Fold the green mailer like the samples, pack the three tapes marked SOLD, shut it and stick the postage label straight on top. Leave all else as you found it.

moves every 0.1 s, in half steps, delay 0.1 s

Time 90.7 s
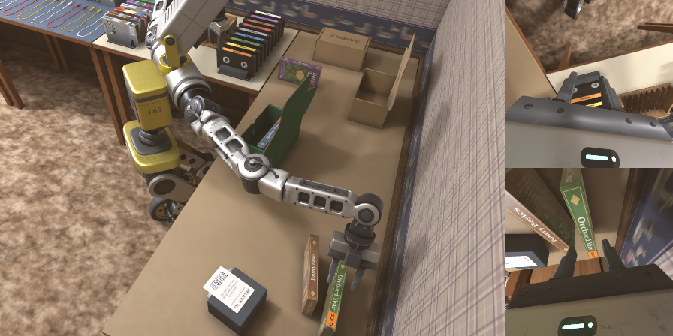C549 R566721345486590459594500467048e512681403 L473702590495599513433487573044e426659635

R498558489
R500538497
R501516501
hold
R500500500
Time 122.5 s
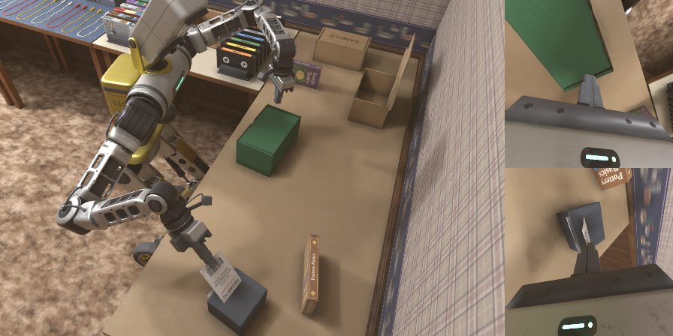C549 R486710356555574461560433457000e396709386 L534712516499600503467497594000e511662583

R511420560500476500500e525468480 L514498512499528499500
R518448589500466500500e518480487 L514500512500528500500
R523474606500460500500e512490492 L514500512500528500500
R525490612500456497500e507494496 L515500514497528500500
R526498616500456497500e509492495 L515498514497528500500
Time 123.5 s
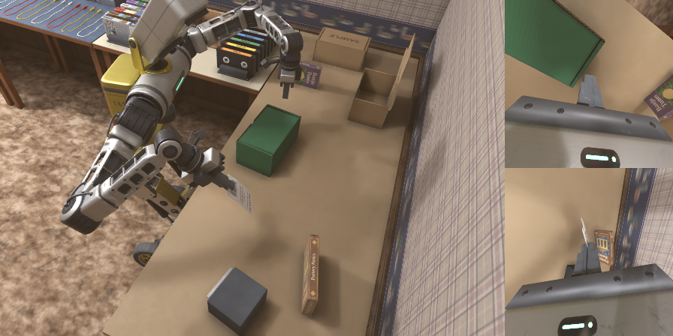C549 R497698407568573505573432504000e404698380 L541711523501600500516500599000e511665587

R521498616503454497500 L515500514500528500500
R521498616503454497500 L514498512499528499500
R521498616501456499500 L514498512499528499500
R521500616500456497500 L514498512499528499500
R521500616502454496500 L514500512499526499500
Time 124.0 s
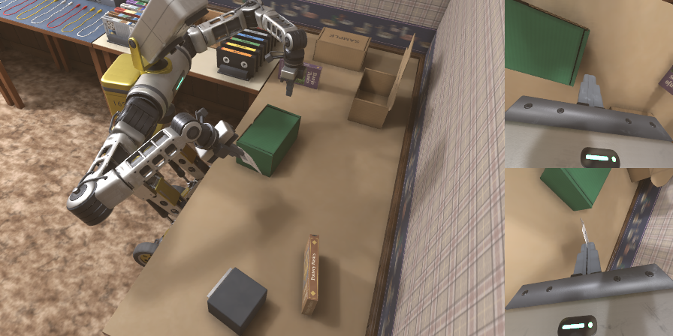C549 R502697438561572532565431533000e414683378 L545711526501600499541500591000e510666589

R524498613503456497500e574420514
R528498612501458499500e585416523 L503500503500504500500e497494500
R535498608500462497500e595424533
R543500604501466499500e603438542
R554502599501472499500e605450551
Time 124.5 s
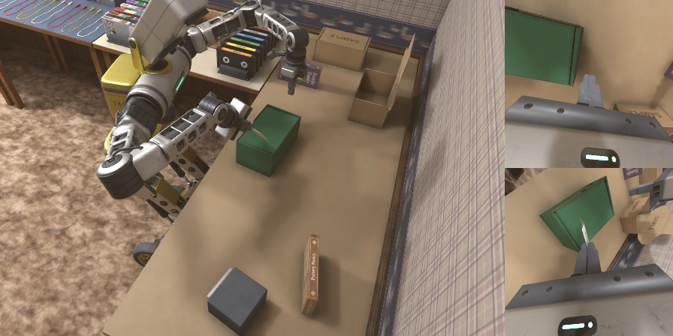C549 R511697470544572554546430555000e441659384 L546711527502600499549500587000e510666590

R563502594503478497500e604464559
R567502590503480497500e601478562
R564502583501484499500
R541502552500490497500
R517500519
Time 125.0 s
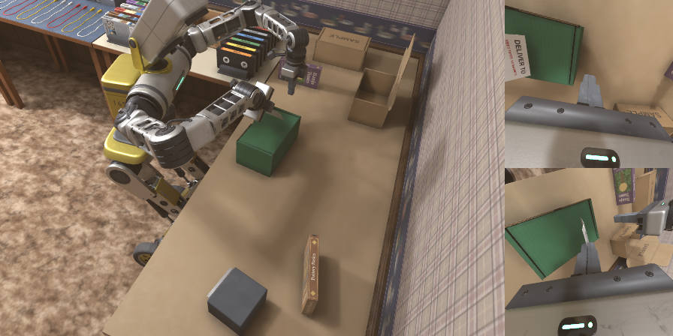C549 R525698492535571561536430562000e465653399 L547711527502600499549500587000e510666590

hold
hold
hold
hold
R503500497
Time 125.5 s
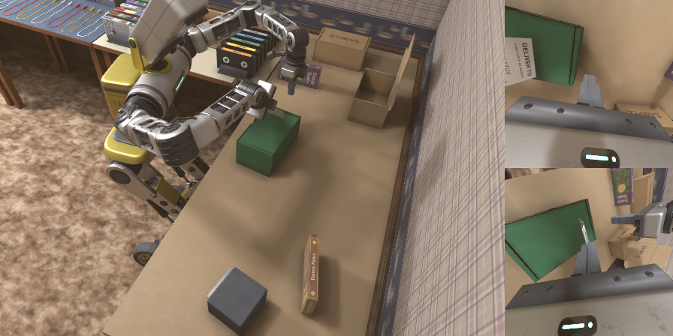C549 R526698492535571561535429561000e465653399 L546711527502600499549500587000e510666590

hold
hold
hold
R502522511500498500500 L494502487
R503542521500496500500 L486502472
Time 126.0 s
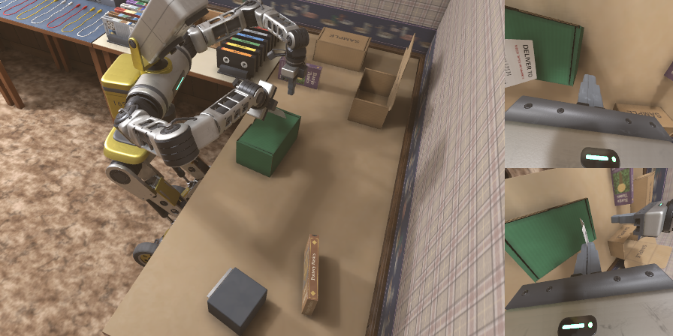C549 R526698492536570561535429561000e465653399 L546711527502600499549500587000e510666590

R505542520 L485506465500498500500
R502530509 L486506467
R496526493506500497500 L488510468
R488528478512500495500 L489512467
R486532472513500494500 L489514467
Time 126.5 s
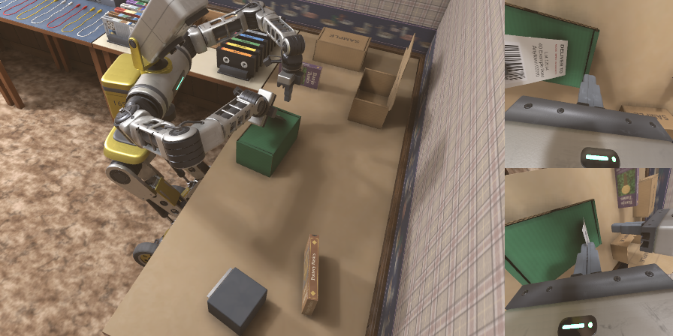C549 R526708494535568564533427560000e468656400 L543713519502600499548500588000e512666585

R486536475512500492500e476526470 L489512467
R488540481512500492500 L488514468
R490540482510500493500 L489516467
R494540487510500496500 L488526463
R496538493509500495500 L488534460
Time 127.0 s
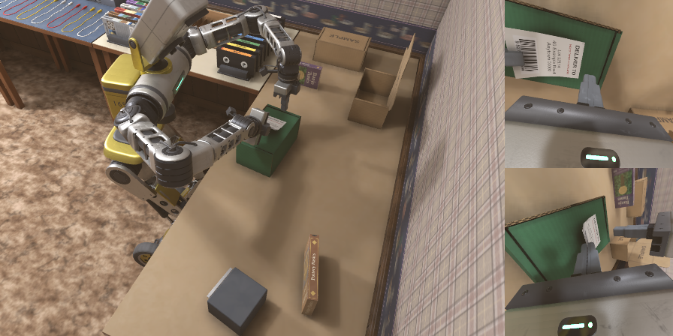C549 R523718488539559571528419552000e463664392 L539717510502600499548500588000e514667579

R497524497506500497500 L488536468
R499508499 L493532480
R500500500 L495528491
L497524497
L499514499
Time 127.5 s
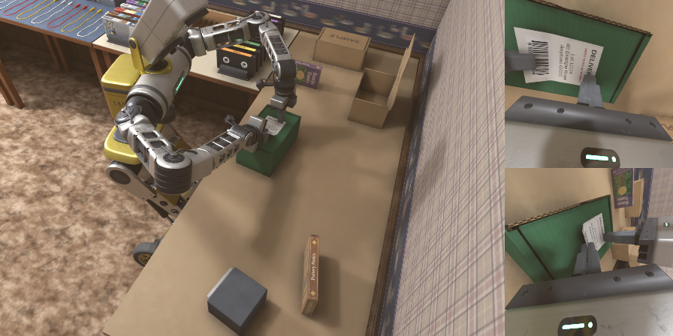C549 R523722487540556573527417549000e462668391 L537725503502600499548500588000e516670573

hold
hold
hold
hold
R501500501
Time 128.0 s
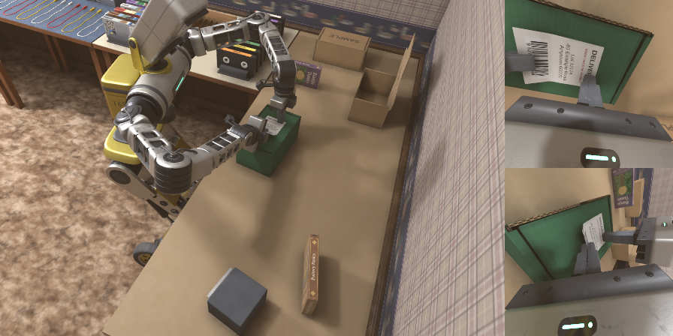C549 R523722487540556573527417549000e462668391 L537725503502600499548500588000e516671573

hold
hold
R501500501500500500514
hold
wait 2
R497498494
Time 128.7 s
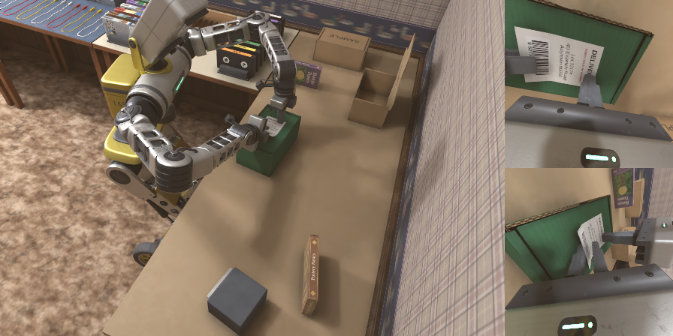C549 R523722488540556572527417549014e463668391 L537725503502600499548500588000e516671573

R494490487
R488484478
R484480474
R469492442499500501500
R444516389494500503500
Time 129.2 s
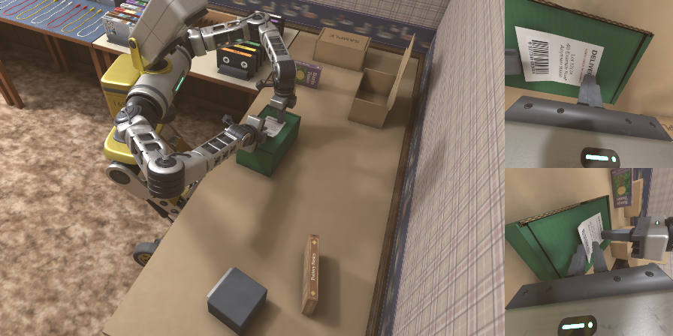C549 R520719484540556572527417549014e457670387 L537725503502600499548500588000e516671573

R446538398
R479548468e467520487
R508540517 L491508484e501494489
L475506458
R503504503 L460506428
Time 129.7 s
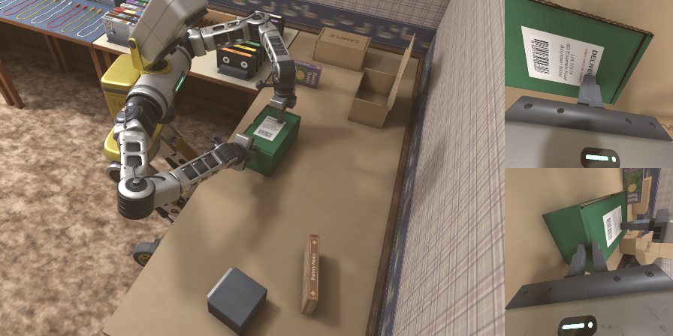C549 R513727470540558571528419551015e442678380 L537725503502600499548500588000e516670573

L454506415
L454506415
L454506415
L462498434
L477484472
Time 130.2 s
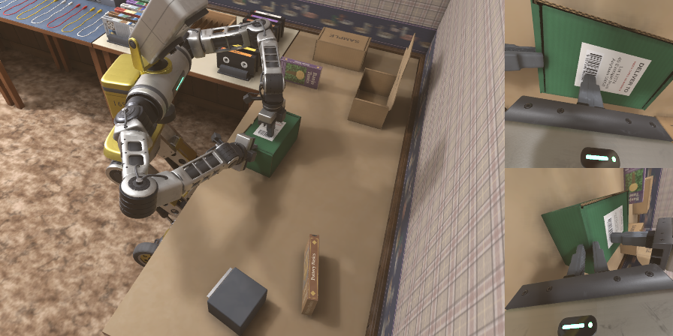C549 R513727470540558571528419551015e443678380 L525725481503600500548499588000e516669552

L499470523
L512470567
R501502501 L518480594
L518492604e492494602
L519504599
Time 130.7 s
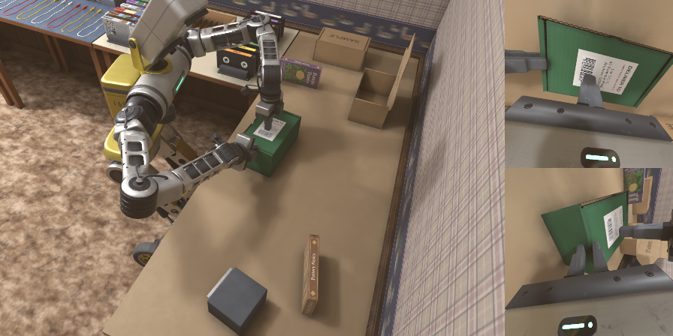C549 R513727470540558571528419551015e443678380 L525720491502600498548500588000e516667564

L518518586
L514528560
L507534529
L492526488
L472514447
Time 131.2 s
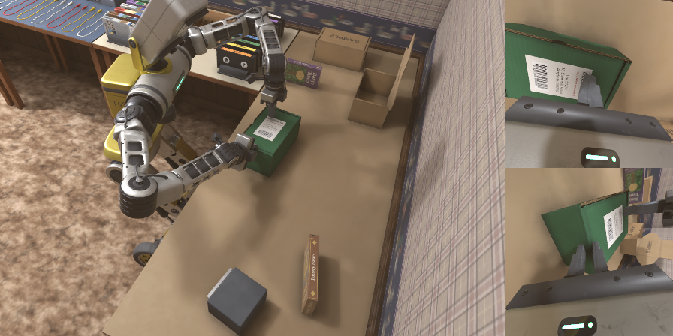C549 R513727470540558571528419551015e442678380 L529725510502600498548501588000e514670582

L458506420
L451506410
L452506411e507490415
L454506413
L463506431
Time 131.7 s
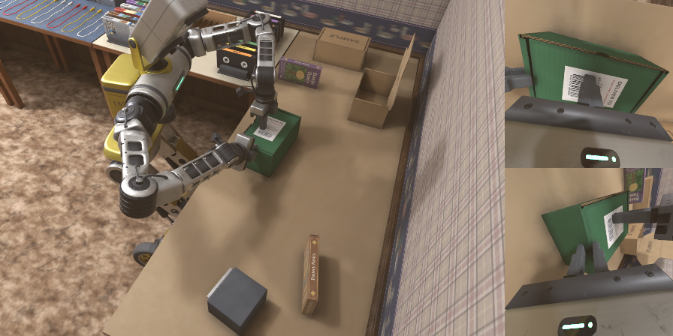C549 R513727470540558571528419551016e442678380 L520726493503600500548499588000e517668565

L478506463
hold
hold
R487470474500500500525 L500470503499500501540
R470438446499500501500 L502438514
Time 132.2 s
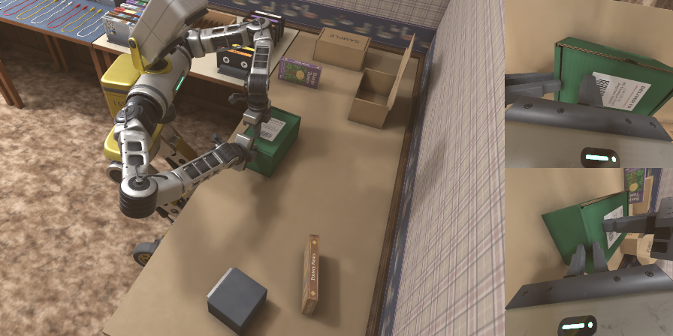C549 R512727469539559571528419551015e439678379 L515725484502600499548499588000e516666557

R448432439490500507500 L514434552499500501500
R433444447479500513500 L526454589
R429452451475500514500 L534464607500500503500
R426454448472500514500 L533464605501500501500
R426454445472500514500 L533464605e474494591
